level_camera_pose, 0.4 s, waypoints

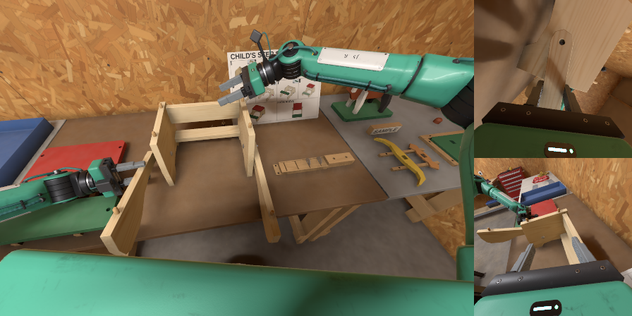R -41 283 481, -90 43 -5, -2 5 100, 77. L -288 441 309, 95 7 32, -2 -96 28, 40. Base. Camera 537, 0 77 63, 100 0 0
R490571370410543495498505600077 L428610327595507532498404528040 B500500500

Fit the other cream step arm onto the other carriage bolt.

L430610328595508531498404529031
